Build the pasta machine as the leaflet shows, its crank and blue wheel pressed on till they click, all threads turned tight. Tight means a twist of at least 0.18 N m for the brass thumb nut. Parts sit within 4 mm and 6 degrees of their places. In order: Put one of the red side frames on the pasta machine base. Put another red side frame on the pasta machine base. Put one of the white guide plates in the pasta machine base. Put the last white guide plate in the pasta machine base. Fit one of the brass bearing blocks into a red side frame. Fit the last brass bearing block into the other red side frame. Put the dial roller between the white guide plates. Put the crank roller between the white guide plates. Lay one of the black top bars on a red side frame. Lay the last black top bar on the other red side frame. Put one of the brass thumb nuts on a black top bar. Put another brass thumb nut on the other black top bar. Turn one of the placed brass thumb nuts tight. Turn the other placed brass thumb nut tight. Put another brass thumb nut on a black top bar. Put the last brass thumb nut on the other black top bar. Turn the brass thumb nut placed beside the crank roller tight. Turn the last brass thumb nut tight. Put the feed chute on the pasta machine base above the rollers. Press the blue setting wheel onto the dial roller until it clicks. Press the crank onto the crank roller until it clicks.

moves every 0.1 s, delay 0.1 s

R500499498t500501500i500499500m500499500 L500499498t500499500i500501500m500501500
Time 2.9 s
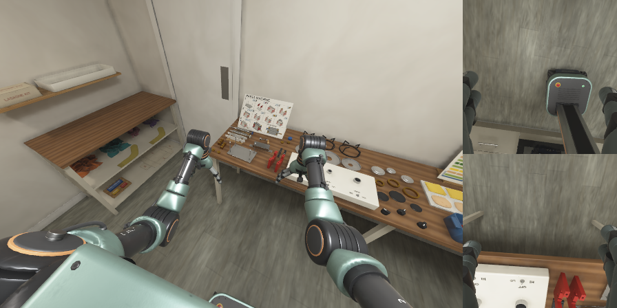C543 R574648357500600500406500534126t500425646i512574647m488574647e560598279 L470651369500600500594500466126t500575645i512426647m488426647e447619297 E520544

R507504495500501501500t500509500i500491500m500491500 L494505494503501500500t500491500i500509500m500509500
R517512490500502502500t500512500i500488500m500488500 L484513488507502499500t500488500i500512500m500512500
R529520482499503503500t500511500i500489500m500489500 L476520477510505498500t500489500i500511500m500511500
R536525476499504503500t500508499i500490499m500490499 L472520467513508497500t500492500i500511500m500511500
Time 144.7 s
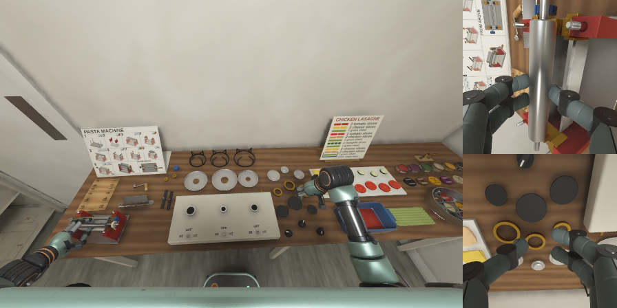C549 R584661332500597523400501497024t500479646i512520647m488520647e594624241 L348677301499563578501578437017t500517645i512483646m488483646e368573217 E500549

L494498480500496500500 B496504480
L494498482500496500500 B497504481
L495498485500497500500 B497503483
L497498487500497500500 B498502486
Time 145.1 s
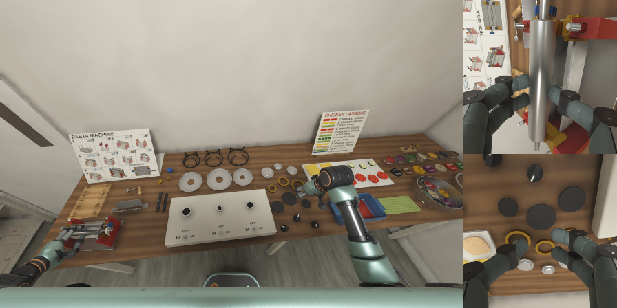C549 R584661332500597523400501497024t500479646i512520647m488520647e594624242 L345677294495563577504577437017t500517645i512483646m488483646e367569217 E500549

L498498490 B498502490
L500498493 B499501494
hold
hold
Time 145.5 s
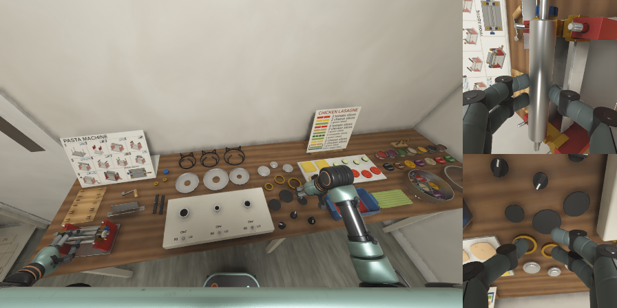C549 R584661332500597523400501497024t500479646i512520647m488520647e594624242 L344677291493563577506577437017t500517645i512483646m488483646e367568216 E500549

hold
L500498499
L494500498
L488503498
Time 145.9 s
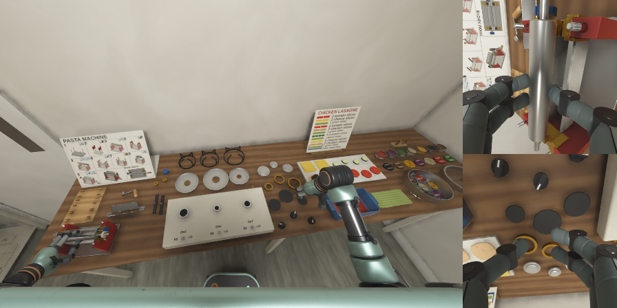C549 R584661332500597523400501497024t500479646i512520647m488520647e594624242 L342677290493563577505577437017t500517645i512483646m488483646e367569215 E500549

L489506498
L494506498
L499503498
hold
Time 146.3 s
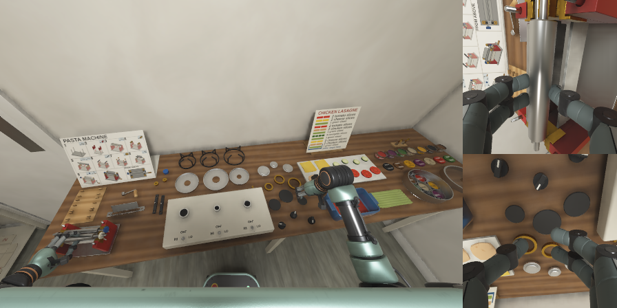C549 R584660332500597523400501497024t500479646i512520647m488520647e594624242 L339680290493563577506577437017t500517645i512483646m488483646e370575213 E500549

L501498499
L501498499
hold
hold
L501499499
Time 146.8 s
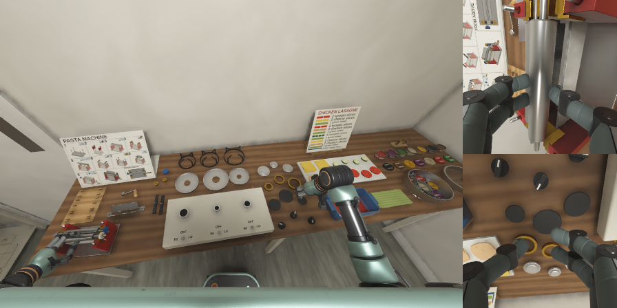C549 R584661332500597523400501497024t500479646i512520647m488520647e594624242 L339680290493563577505577437017t500517645i512483646m488483646e370576212 E500549

hold
L501500498
L501501498
L501501499
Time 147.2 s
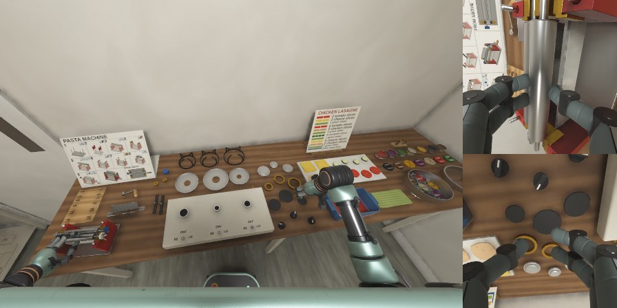C549 R584661332500597523400501497024t500479646i512520647m488520647e594624242 L339681290493563577506577437017t500517645i512483646m488483646e371577212 E500549

L501501499
L501502499
L501503498
L501502498
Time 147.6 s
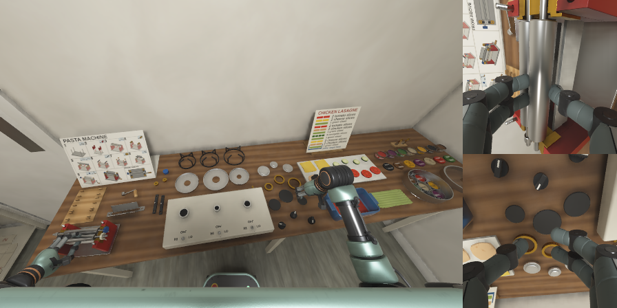C549 R584661332500597523400501497024t500479646i512520647m488520647e594624242 L339683290493563577505577437017t500517645i512483646m488483646e372580211 E500549

L501501499
hold
hold
L501500499t500473486i500523490m500523490
Lt500490496i500508497m500508497
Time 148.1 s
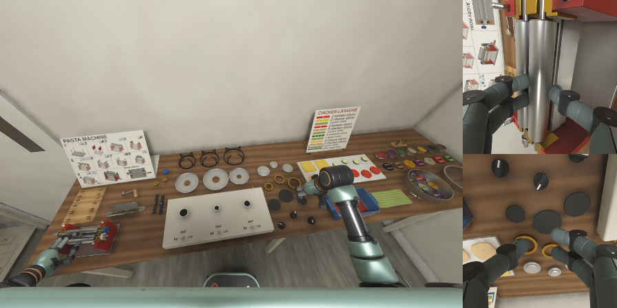C549 R584661332500597523400501497024t500479646i512520647m488520647e593624242 L339683290493563577505577437017t500517645i512483646m488483646e373581211 E500549

L501499499t500501500i500499500m500499500
Lt500502500i500498500m500498500
Lt500503500i500498500m500498500
Lt500503500i500497500m500497500
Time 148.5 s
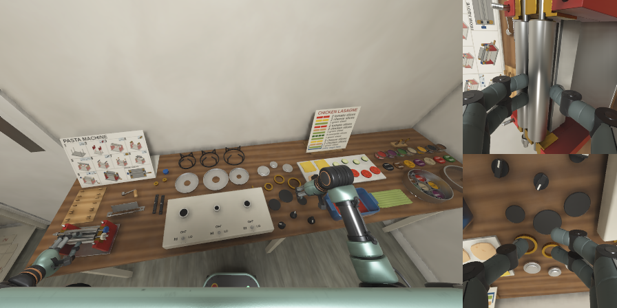C549 R584661332500597523400501497024t500479646i512520647m488520647e593624242 L339683290493563577506577437023t500520645i512480646m488480646e373581211 E500549

Lt500503500
hold
Lt500502500
Li500499500m500499500
Lt500502500
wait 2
R501487505501499500500 L502491490
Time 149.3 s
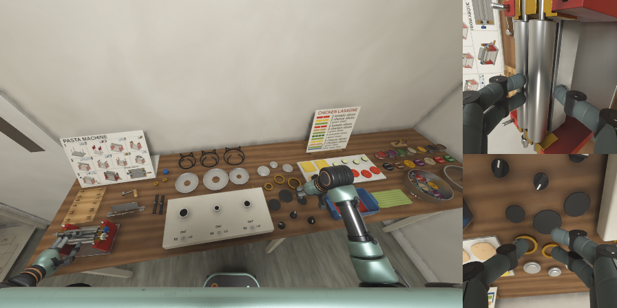C549 R584661332500597523400501497024t500479646i512520647m488520647e593624242 L339683290493563577506577437030t500524645i512477647m488477646e373581211 E500549

R501473511503497501500 L503483482501500500500t500500501
R501462515504496501500 L503477485509498496500
R502459514504495501500 L502474494518494492500
R501462512503496501500 L501472501523489487500
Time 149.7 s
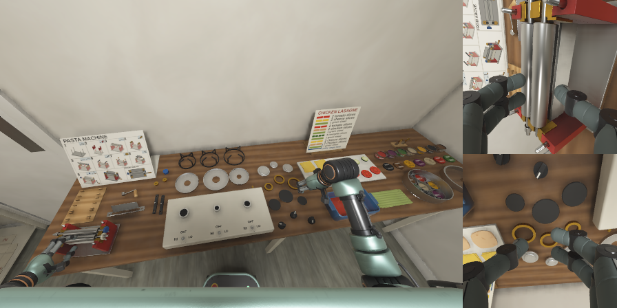C549 R584647338498596528400500492024t500479646i512520647m488520647e598621249 L339675286494554584512584447031t500524646i512477647m488477646e370573210 E500549

R501470508503497500500 L501472505524487483500
R501483503502498500500 L501474507523486481500
L500477507522486480500
L499477507522487479500
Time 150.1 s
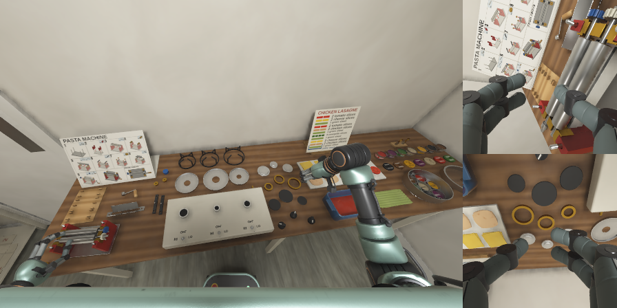C549 R584639340497595530401501488024t500479646i512520647m488520647e600618253 L339665288487530595539589477030t500524646i512477647m488477646e374578206 E500549

L498478506522488479500
L498478506522488479500
L497480504521488478500
L496481503522489478500
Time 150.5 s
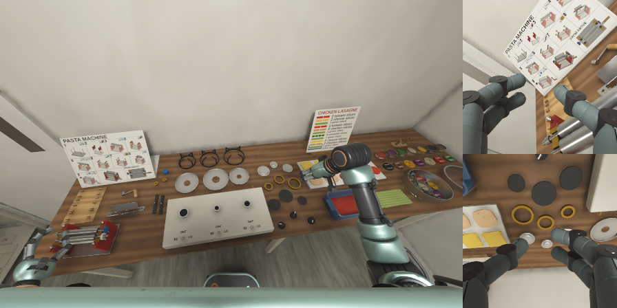C549 R584639340497595530401500488024t500479646i512520647m488520647e600618253 L338656291475505597566574513030t500524646i512477647m488477646e377584204 E500549

L496483502522490478500
L496484501522491478500
L496485500523491478500
L496486499524492478500
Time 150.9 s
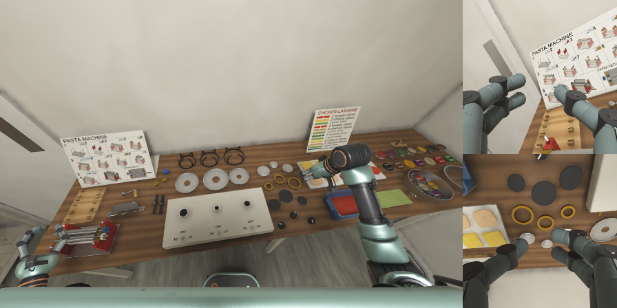C549 R584639340497595530401500488024t500479646i512520647m488520647e600618253 L335649292460486591581541542030t500524646i512477647m488477646e381590203 E500549

L496487497523493478500
L496489497524493479500
L496491497524493480500
L496493496525494480500
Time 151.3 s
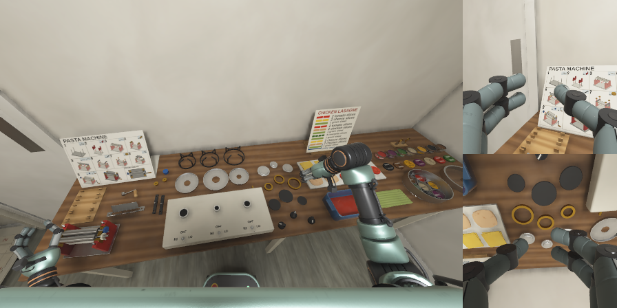C549 R584639340497595530401500488024t500479646i512520647m488520647e600618253 L333644291444471578582497557030t500524646i512477647m488477646e385597204 E500549

L497493495525495480500
L498495495525495480500
L499497495526495480500
L499499494527495481500
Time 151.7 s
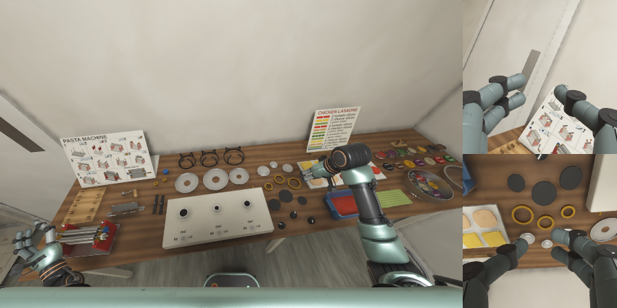C549 R584639340497595530401500488024t500479646i512520647m488520647e600618253 L331641289429465561570454554030t500524646i512477647m488477646e389602205 E500549

L500500495527495482500
L501502495526495483500
L502504495527496483500
L503505496528496483500
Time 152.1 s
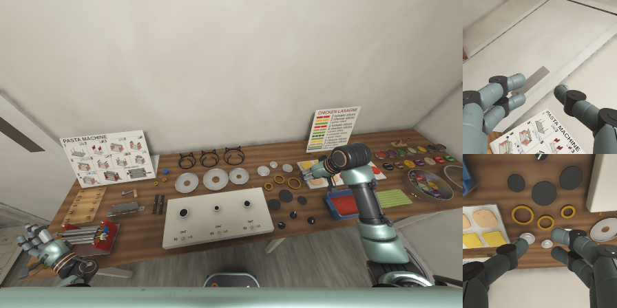C549 R584639340497595530401500488024t500479646i512520647m488520647e600618253 L330643287415466540547417529030t500524646i512477647m488477646e393607208 E500549

L504505497528495484500
L505507497528495484500
L506508497526495486500
L505505498517497491500
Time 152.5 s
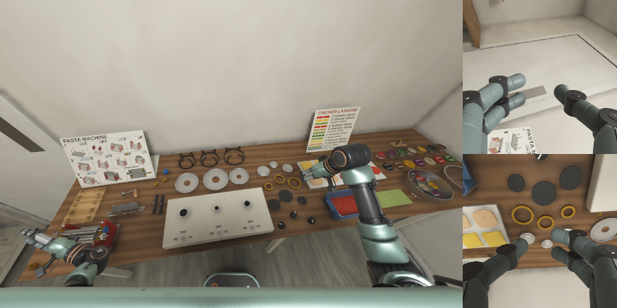C549 R584639340497595530401500488024t500479646i512520647m488520647e600618253 L332645286407473523528404499030t500524646i512477647m488477646e397612211 E500549

hold
L500499499
L500499499500500500500
hold
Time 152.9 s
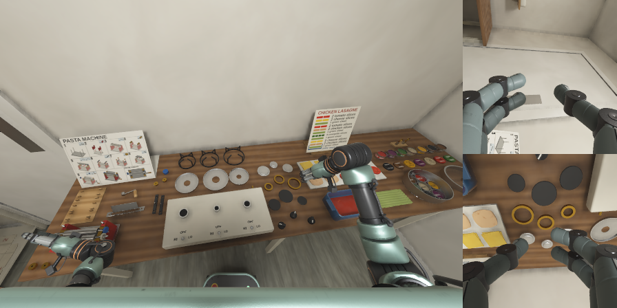C549 R584639340497595530401500488024t500479646i512520647m488520647e600618253 L332647285405476519523403490030t500524646i512477647m488477646e398613212 E500549

hold
hold
R501499499 L500499499
R501499499
hold
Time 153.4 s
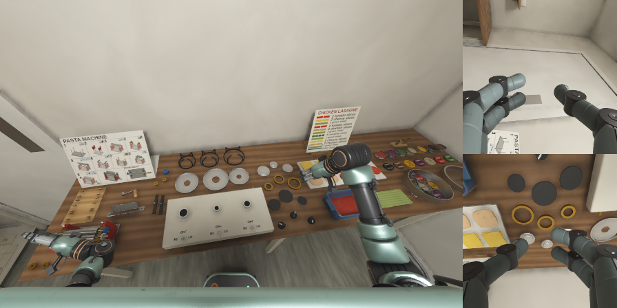C549 R584639340497595530401500488024t500479646i512520647m488520647e600618253 L332647285405476519523403490030t500524646i512477647m488477646e398613212 E500549

hold
L504504500512498495500
L508509501524495489500
L512512502529493486500
L514513503529493486500
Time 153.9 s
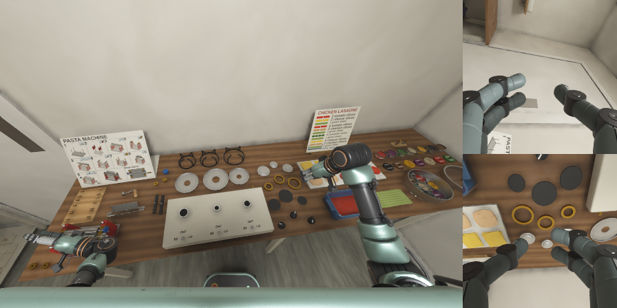C549 R584639340497595530401500488024t500479646i512520647m488520647e600618253 L335650286402484508512407465030t500524646i512477647m488477646e401616215 E500549

L515513504530493487500
L516513505529493488500
L517514507529492487500
L519514509529491487500
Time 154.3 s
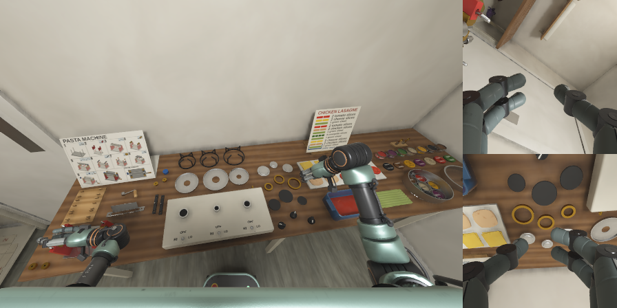C549 R584639340497595530401500488024t500479646i512520647m488520647e600618252 L341656288400500496503425434030t500524646i512477647m488477646e406620220 E500549

L521514511529490488500
L523513512529490488500
L524513514528489488500
L525512516528488488500
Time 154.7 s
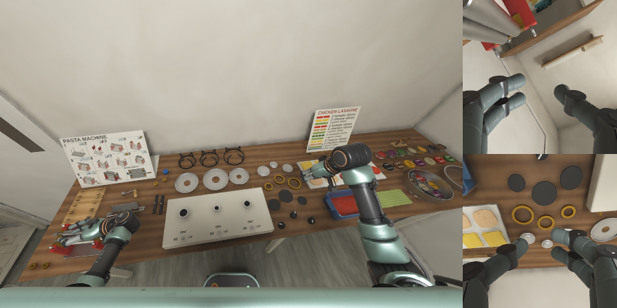C549 R584639340497595530401500488024t500479646i512520647m488520647e600618252 L350662292403522486504458409030t500524646i512477647m488477646e411623226 E500549

L527511517528487488500
L529510519527487488500
L532509521527486488500
L533506523527486488500
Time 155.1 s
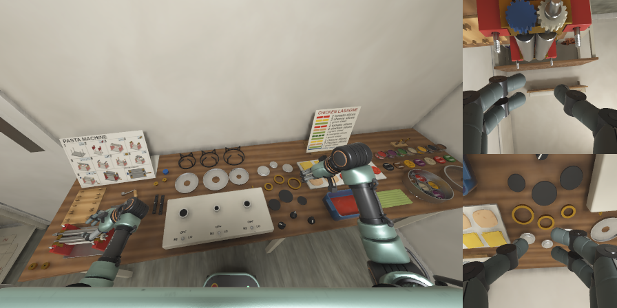C549 R584639340497595530401500488024t500479646i512520647m488520647e600618252 L362668300412544482518495402030t500524646i512477647m488477646e416626234 E500549

L535505524526485487500
L536503526525484486500
L538501527524483486500
L540499528524483486500
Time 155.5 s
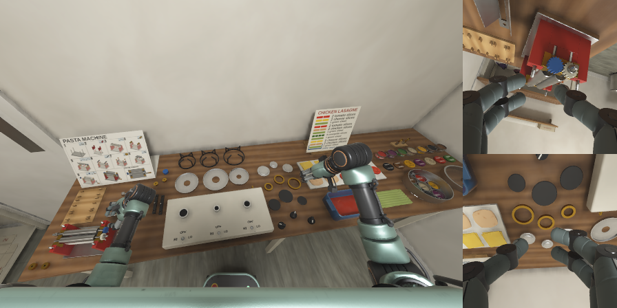C549 R584639340497595530401500488024t500479646i512520647m488520647e600618252 L377671311427566484541525412030t500524646i512477647m488477646e421627242 E500549

L542495530523482485500
L544492531522482484500
L546489532521481483500
L548486532520480482500
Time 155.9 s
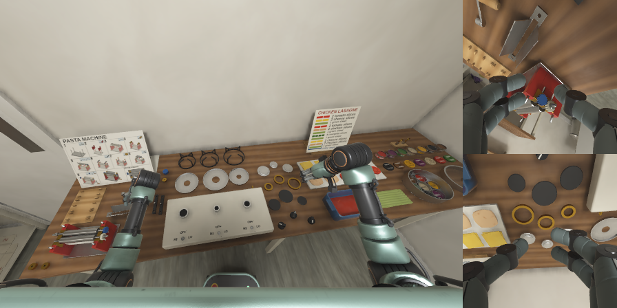C549 R584639340497595530401500488024t500479646i512520647m488520647e600618252 L395669324446584492568538437030t500524646i512477647m488477646e427628251 E500549

L548481532518480482500
L548479531517481481500
L547476530515482481500
L548474529513482480500
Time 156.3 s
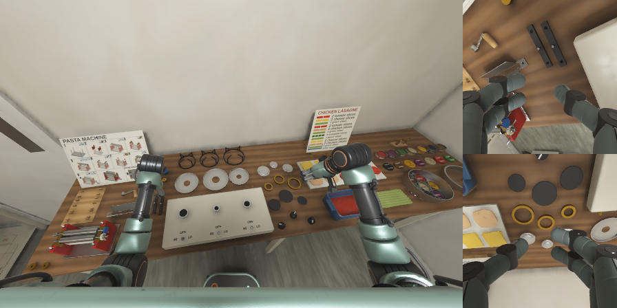C549 R584639340497595530401500488024t500479646i512520647m488520647e600618252 L419661340474596505593526473030t500524646i512477647m488477646e433626260 E500549

L544474525510483482500
L541475522508485483500
L532481517505488486500
L523488511502492490500
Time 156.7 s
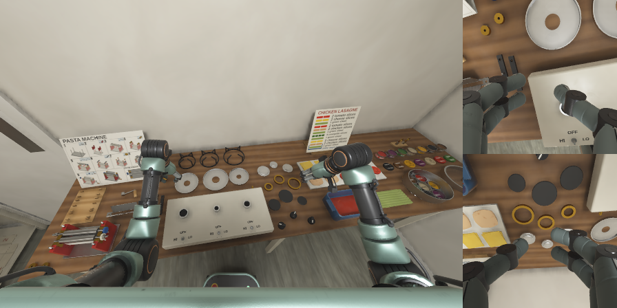C549 R584639340497595530401500488024t500479646i512520647m488520647e600618252 L435652349494599513600507494030t500524646i512477647m488477646e439623268 E500549

L512494505500496494500
hold
hold
hold
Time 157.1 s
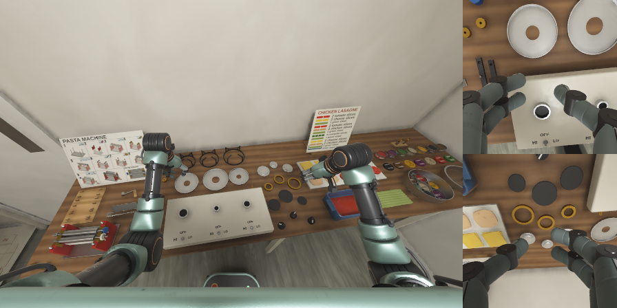C549 R584639340497595530401500488024t500479646i512520647m488520647e600618252 L440650352500599513600500500030t500524646i512477647m488477646e439622270 E500549

hold
hold
L499500499
L498500499
hold
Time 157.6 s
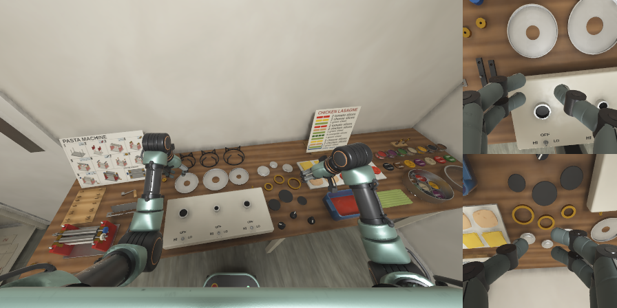C549 R584639340497595530401500488024t500479646i512520647m488520647e600618252 L439650352500599513600500499030t500524646i512477647m488477646e439622270 E500549

R499498498
hold
hold
B498504504
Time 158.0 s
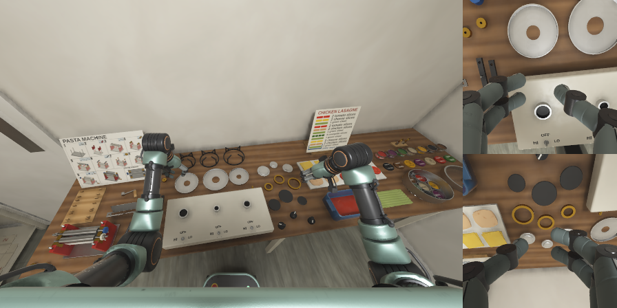C549 R584639340497595530401500488024t500479646i512520647m488520647e600618252 L439650352500599513600500499030t500524646i512477647m488477646e439622270 E500549

B493515514
B486530528
B480541539
B478544542
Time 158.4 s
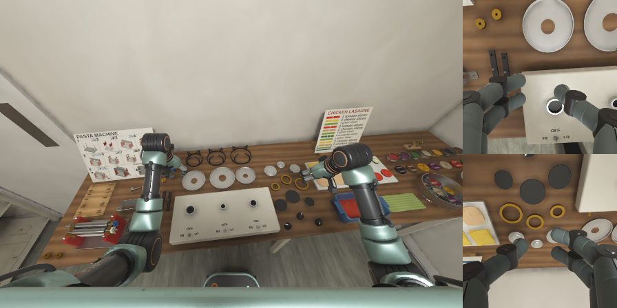C549 R582640339496595530401500488024t500479646i512520647m488520647e596618250 L437650351499599513600501499030t500524646i512477647m488477646e435622268 E500549

L492500496 B481540538
B487528526
hold
hold
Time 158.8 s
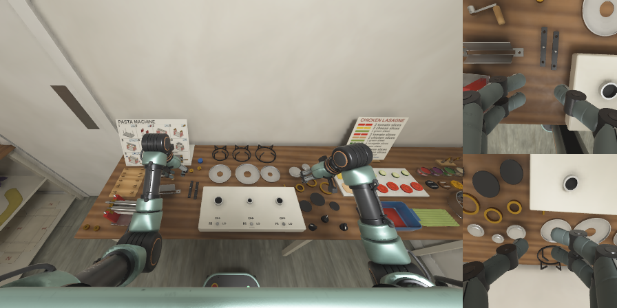C548 R586638340498595530401502488024t500479646i512520647m488520647e606618254 L442650352501599514600499499030t500524646i512477647m488477646e445622272 E500549

hold
hold
hold
hold
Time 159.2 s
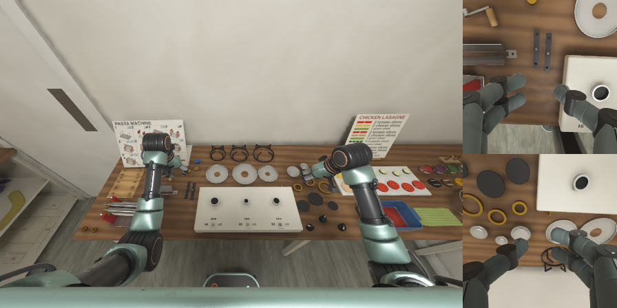C549 R583640339496595530401500488024t500479646i512520647m488520647e597618251 L438650351499599513600501499030t500524646i512477647m488477646e436622269 E500549

hold
hold
hold
hold
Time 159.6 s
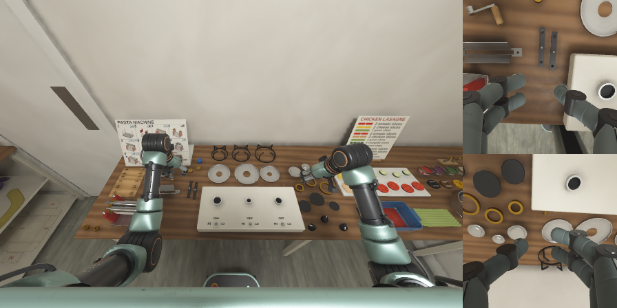C549 R585639340497595530401501488024t500479646i512520647m488520647e601618252 L440650352500599513600500499030t500524646i512477647m488477646e440622270 E500549

hold
R499501498 L498502498
R497506497e499509501 L497508497e500508501
R498515498e498518502 L498516498e500517501
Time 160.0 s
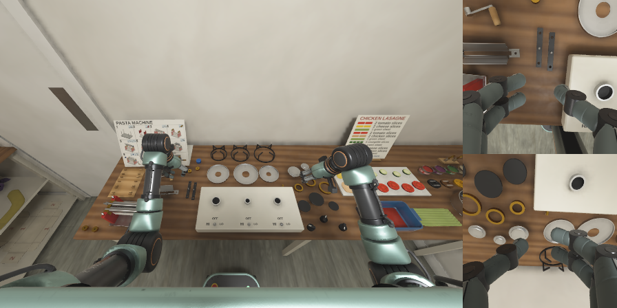C549 R584639340497595530401500488024t500479646i512520647m488520647e600618251 L439651351500599513600500499030t500524646i512477647m488477646e439623270 E500549

R499523499e497524501 L499523499e500522501
R501526500e497524500 L500526500e500522500
R501524499e498523500 L501524500e500521500
R500522499e499522501 L500521499e500521501
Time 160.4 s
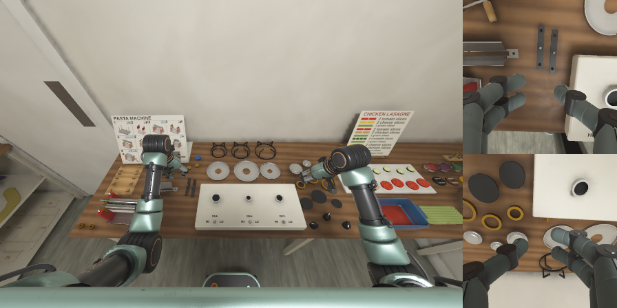C549 R584641340497595530401500488024t500479646i512520647m488520647e600619251 L439652351500599513600500499030t500524646i512477647m488477646e439623269 E500549

R499519498e499522501 L499519498e500521501
R499520498e498523501 L499521498e500522501
R499517498e499522503 L499518499e500521502
R499511499e500517504 L500510499e500516504
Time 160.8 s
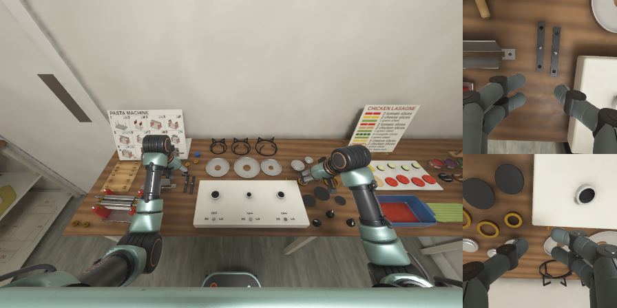C549 R584640340497595530401500488024t500479646i512520647m488520647e600619251 L439651351500599513600500499030t500524646i512477647m488477646e439623270 E500549

R500502500
L500499499
hold
hold
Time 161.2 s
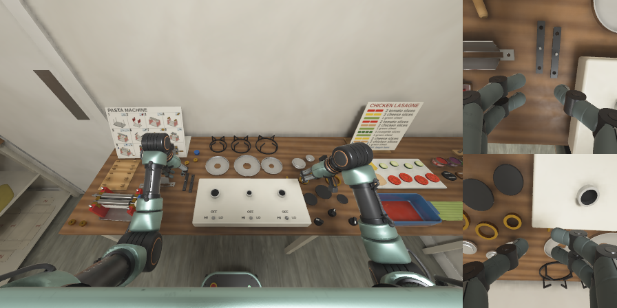C549 R584639340497595530401500488024t500479646i512520647m488520647e600618252 L439650351500599513600500499030t500524646i512477647m488477646e439622270 E500549

hold
L499514502497500500500t500496499i500502500m500502500
L500528504494500500500t500486495i500510497m500510497
L500538504492499500500t500495498i500504499m500503499
